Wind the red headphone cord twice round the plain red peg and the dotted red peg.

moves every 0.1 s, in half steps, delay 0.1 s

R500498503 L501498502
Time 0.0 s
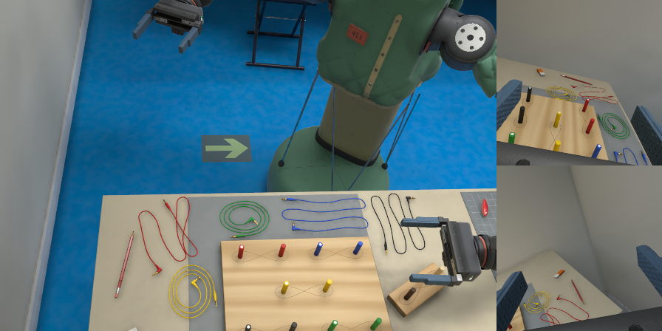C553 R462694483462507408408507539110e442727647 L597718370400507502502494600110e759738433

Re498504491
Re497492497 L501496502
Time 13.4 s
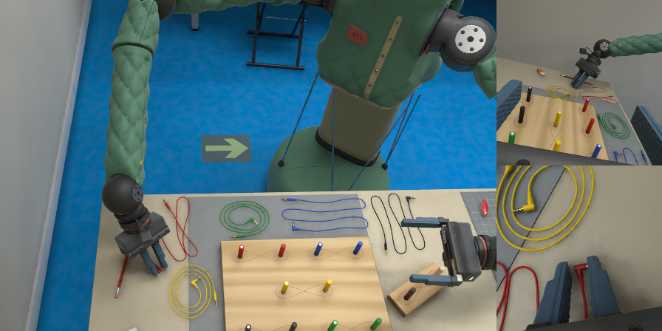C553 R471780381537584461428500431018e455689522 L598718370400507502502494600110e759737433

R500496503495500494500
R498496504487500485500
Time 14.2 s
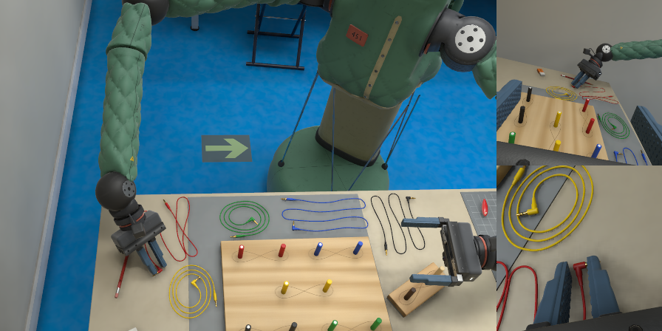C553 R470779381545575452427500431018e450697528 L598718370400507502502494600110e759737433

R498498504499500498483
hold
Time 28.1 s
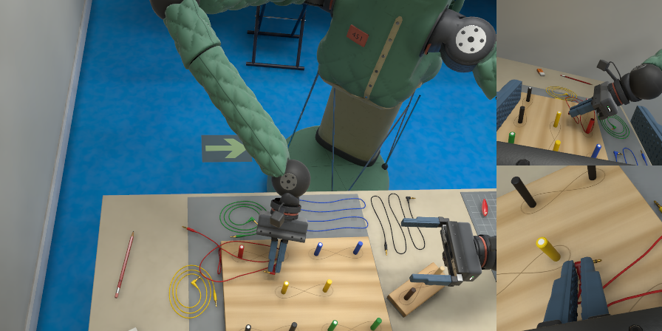C553 R543767379492572431401500511006e473676505 L598718370400507502502494600110e759738433

R562496555500492500500e508502491
R532496570e489502509
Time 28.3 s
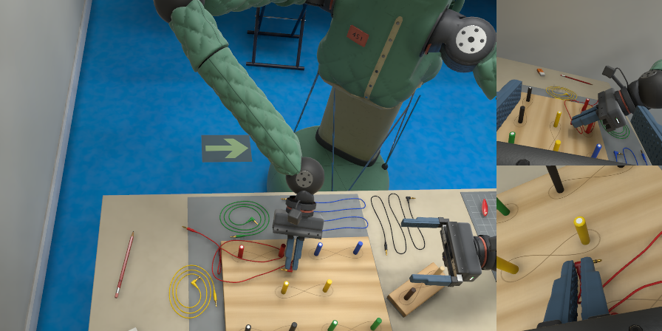C553 R551767383495572431400500508006e473675505 L598718370400507502502494600110e759737433

R505498575e477504523
R475498572500504500500e468504533
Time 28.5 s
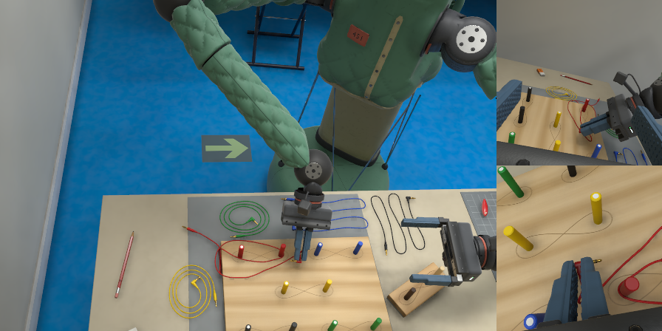C553 R553767388495572431400500507006e472675506 L598718370400507502502494600110e759737433

R451498562500508500500e463504540
R428498539500510500500e465504542
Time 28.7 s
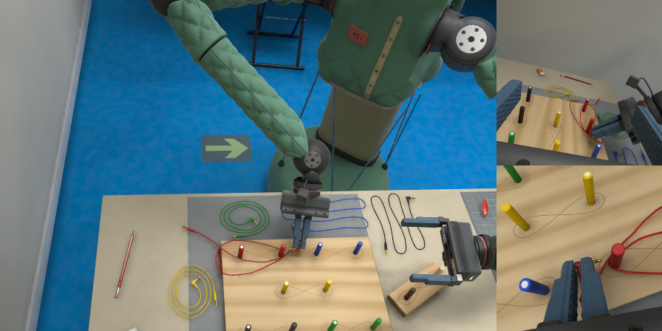C553 R550767397494572431400500509006e466675513 L598718370400507502502494600110e759737433

R410498518502512499500e466506540
R395498502502516499500e469508538
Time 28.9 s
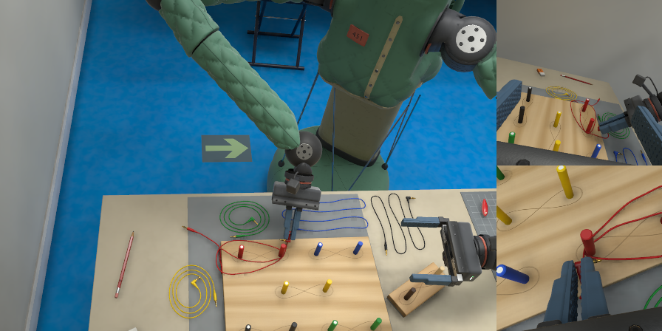C553 R543767400492572431401500512006e462674518 L598718370400507502501494600110e759738433

R390498496500516500500e471510536
R390498496498516501500e475510532
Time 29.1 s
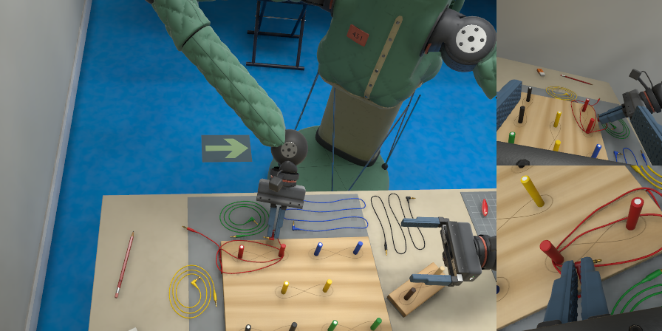C553 R534767400489572432401501517006e460674521 L598718370400507502502494600110e759737433

R388496494498516501500e477510531
R389496491500516500500e480510526
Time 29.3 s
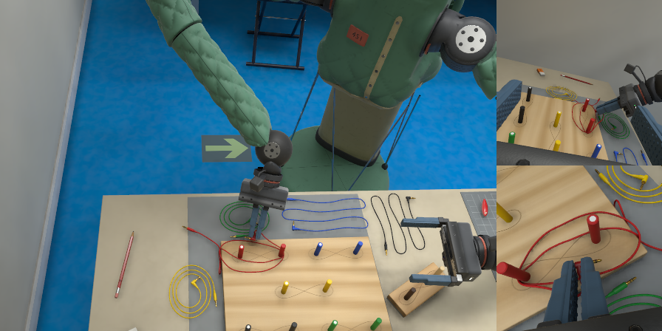C553 R523767399485572432402501522006e457675525 L598718370400507502502494600110e759738433

R392498486501514502500e485512519
R407496470500512500500e496512501
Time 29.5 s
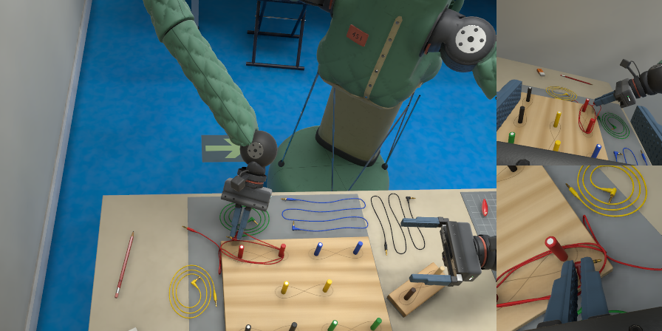C553 R509767398481572434404501529006e453676531 L598718370400507502502494600110e759738433

R428498451500508500500e508514479
R459496435503502500500e523510456
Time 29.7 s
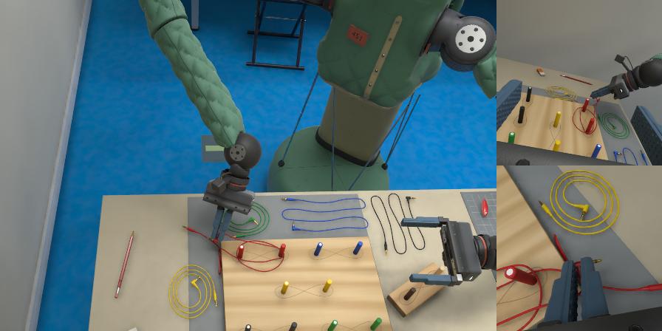C553 R500767394478572435405501532006e454676530 L598718370400507502502494600110e759738433

R482496422504498499500e537510436
R513496417510496496500e552506420
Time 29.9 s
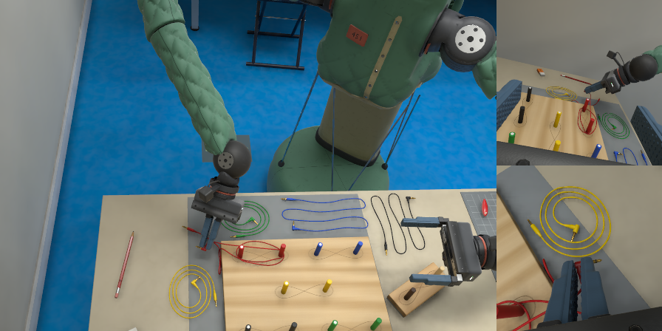C553 R496767387478573436405500532006e457676525 L598718370400507502502494600110e759738433

R538498416514492495500e563512408
R567496428519490494500e570510407
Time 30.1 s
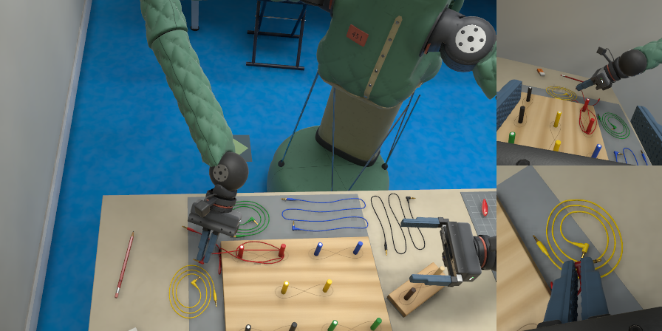C553 R497768380480575438405501531006e459676521 L598718370400507502502494600110e759738433

R584498445520488496500
R596498467520488496500
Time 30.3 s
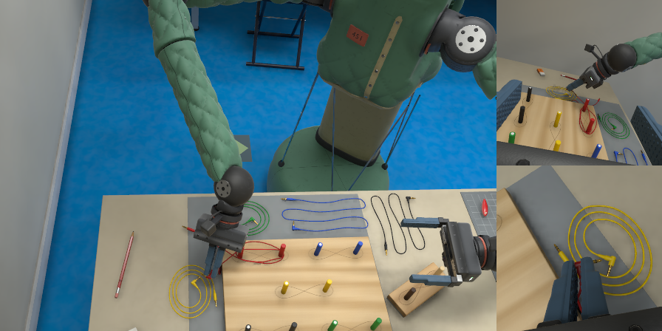C553 R505768370485581444404500527006e469676509 L597719370400507502502494600110e759738433

R597504489517488495500
R586516510514490495500 L498496504
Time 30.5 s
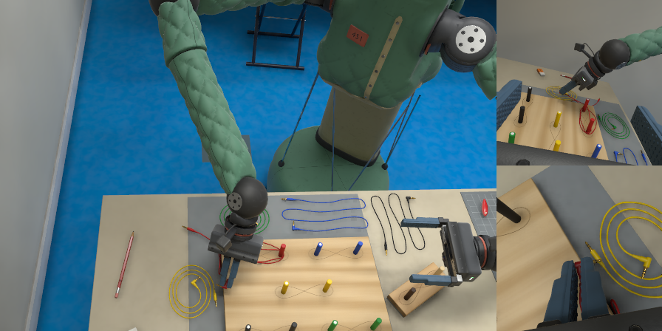C553 R515768367488585449403500523006e473677504 L598718370400507502502494600110e759737433

R569526522510492496500e529520464
R551526525506494498500
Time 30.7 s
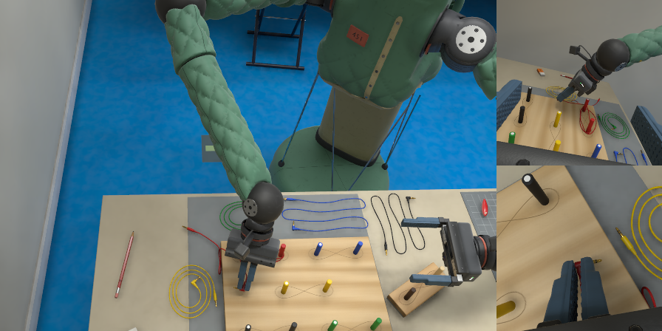C553 R522770368490587452402500520006e475678502 L598718370400507502502494600110e759737433

R535518522502494499500
R518508514
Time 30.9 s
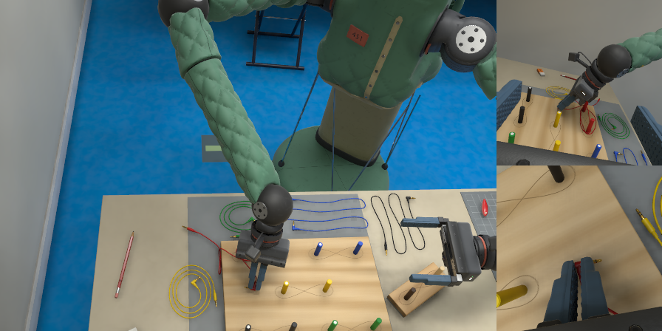C553 R529773370492589454402500517006e476678500 L598718370400507502502494600110e759737433

hold
hold
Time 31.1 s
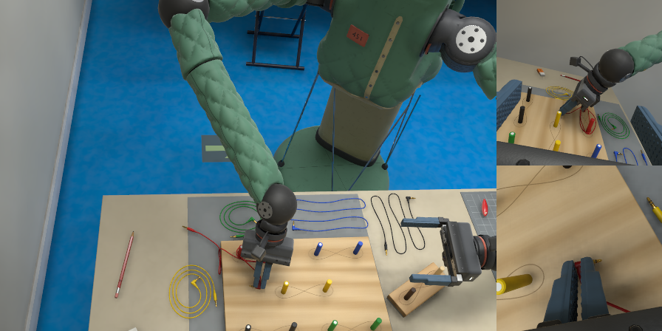C553 R530774371493588454401501516006e476678500 L598718370400507502502494600110e759737433

hold
R506496495498500501500 L500496503
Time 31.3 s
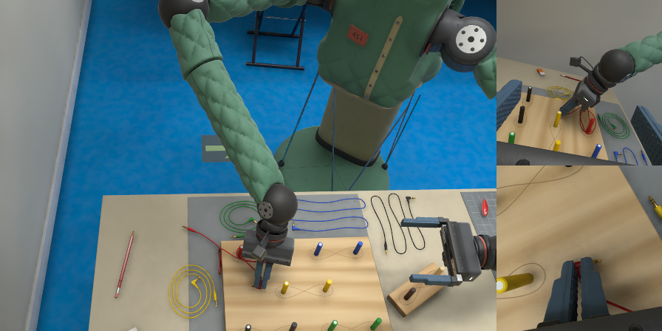C553 R530774371493588454401501516006e476678500 L598718370400507502501494600110e759737433

R511496488498498501500
R511498491
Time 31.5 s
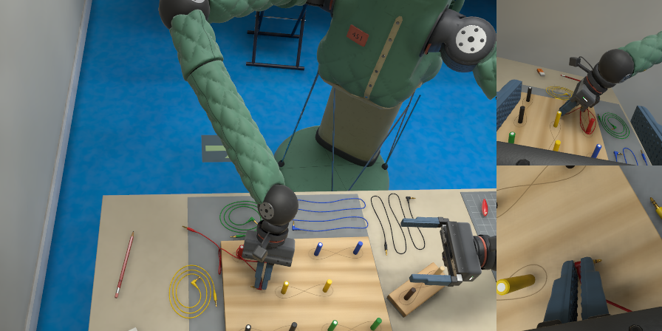C553 R531774370493588454401500516006e478678499 L598718370400507502502494600110e759737433

hold
hold
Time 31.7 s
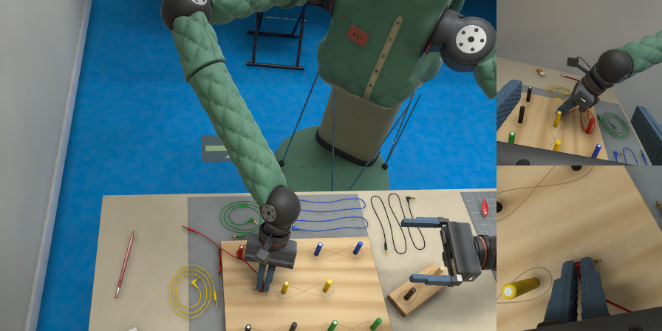C553 R531774369493588454401500515006e478679499 L598718370400507502502494600110e759738433

R500496503
R500496503500500500512
hold
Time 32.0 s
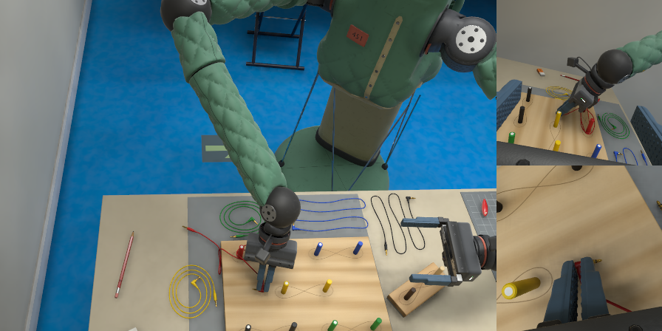C553 R531774369493588454401500515009e478679499 L598718370400507502502494600110e759737433

hold
hold
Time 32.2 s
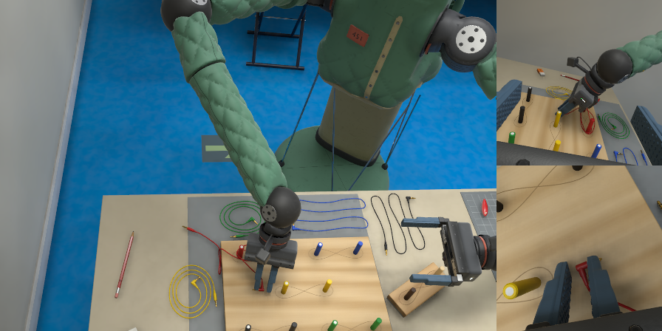C553 R532774369493588454401500515018e478679499 L598718370400507502502494600110e759737433

R498494501
R500480503
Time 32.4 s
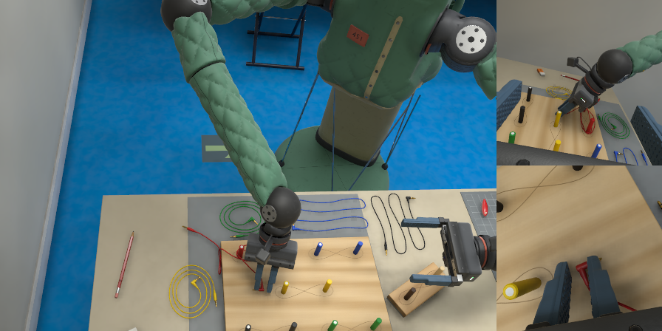C553 R532774369493588454401500515018e478679499 L598718370400507502502494600110e759737433

R500460503
R500438503
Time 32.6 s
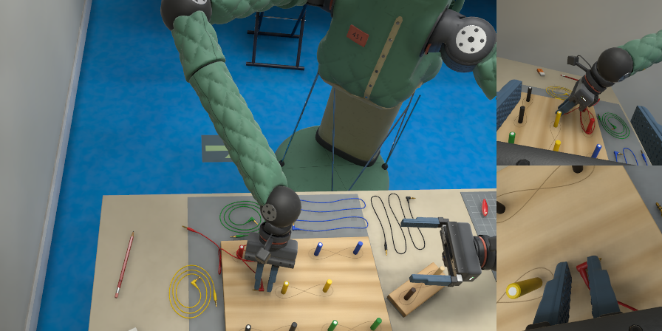C553 R532771369493588454401500516018e478677500 L598718370400507502502494600110e759737433

R500424506e508472503
R502414520498500501500
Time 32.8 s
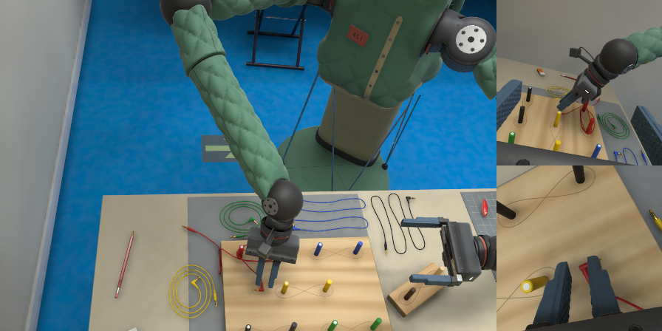C553 R532765369493588454401500515018e478676500 L598718370400507502502494600110e759737433

R503410534494500502500
R508420557493500501500
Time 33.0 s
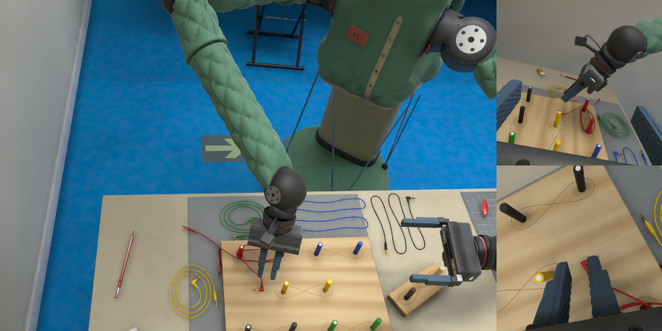C553 R532755372492587452401499516018e477667505 L598718370400507502502494600110e759737433

R511432573492500499500
R510442581490500501500e477460550
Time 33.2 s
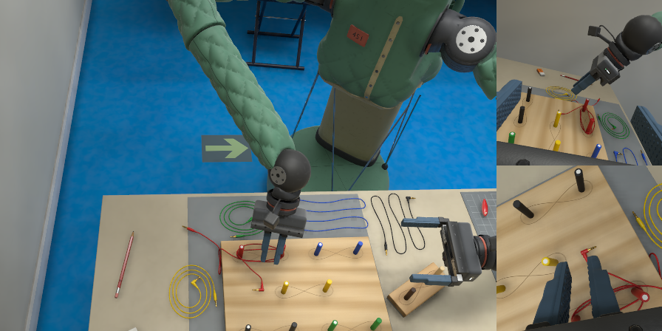C553 R533747380492586449401500516018e473662511 L598718370400507502502494600110e759737433

R512450583491500502500e480462547
R512456577493500501500e482470543
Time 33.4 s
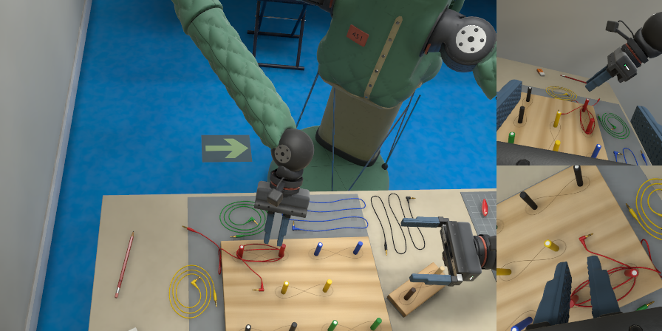C553 R534743386491584447401500515018e472660514 L598718370400507502502494600110e759738433

R510464566494500500500e485480534
R507474550496500501500
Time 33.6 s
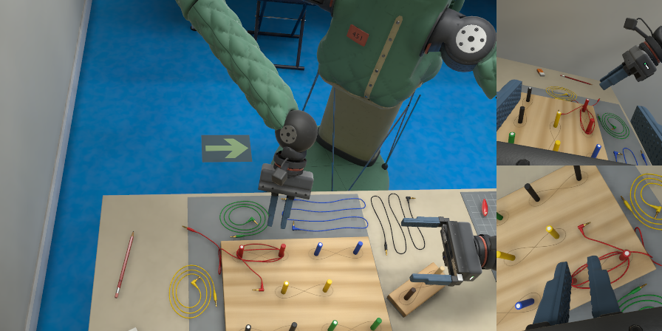C553 R536738395491582444401500516018e469654523 L598718370400507502502494600110e759738433

R505480536
R502488520
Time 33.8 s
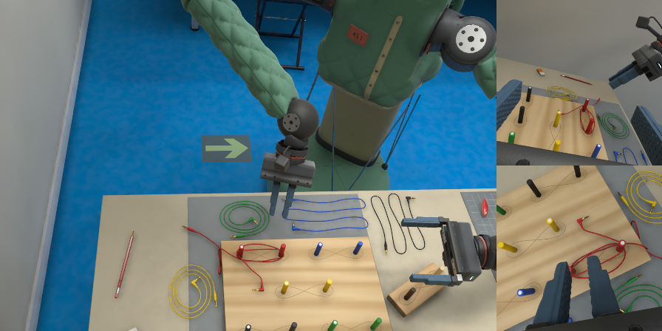C553 R536737399490582443401499516018e468652525 L598718370400507502502494600110e759738433

hold
hold
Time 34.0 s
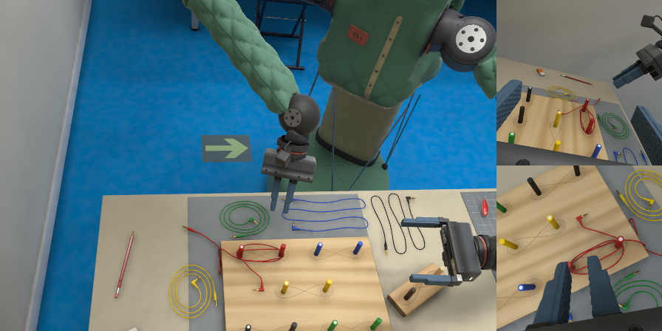C553 R536736399491582443401499516018e468652526 L598718370400507502502494600110e759738433

R500496503
hold
hold
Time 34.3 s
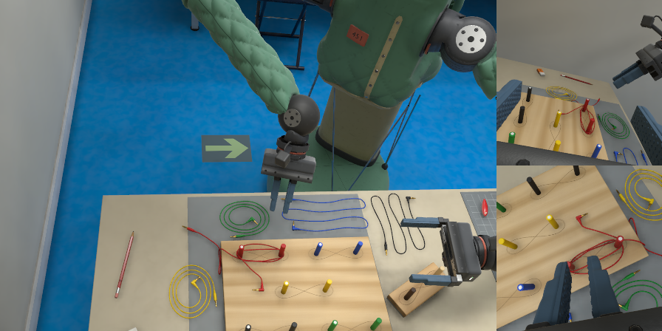C553 R536736399491582444401499516018e467652526 L598718370400507502502494600110e759738433

hold
hold
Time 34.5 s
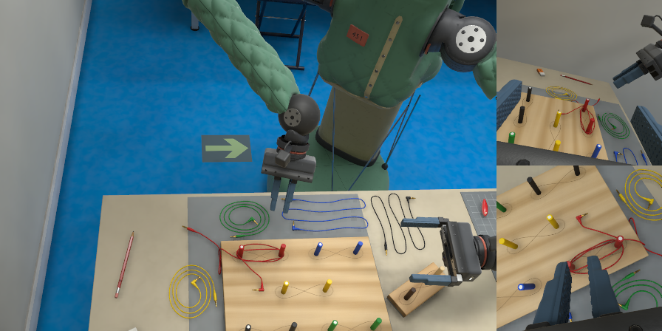C553 R536736400491582444401499516018e467652526 L598718370400507502502494600110e759738433

hold
hold
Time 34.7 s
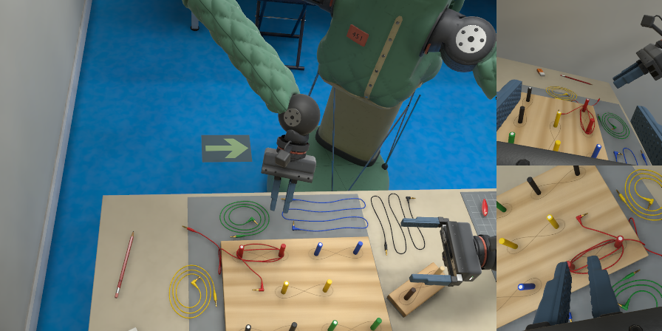C553 R536736399491582444401499516018e467652526 L598718370400507502502494600110e759738433

hold
hold
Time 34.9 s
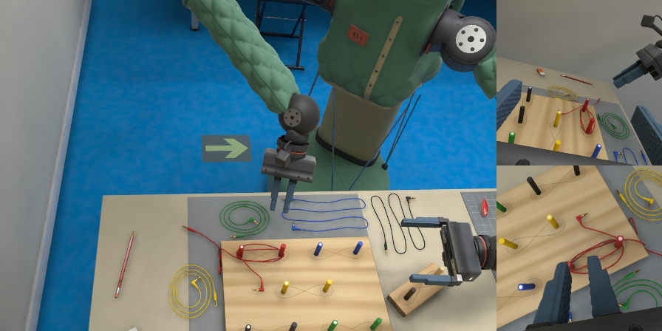C553 R536736399491582444401499516018e467652526 L598718370400507502502494600110e759738433

hold
hold
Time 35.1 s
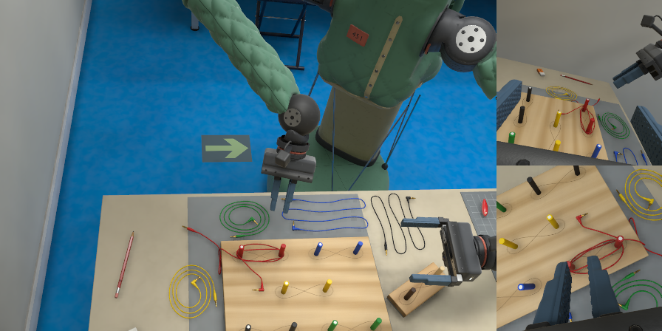C553 R536736399491582444401499516018e467652526 L598718370400507502502494600110e759738433

done
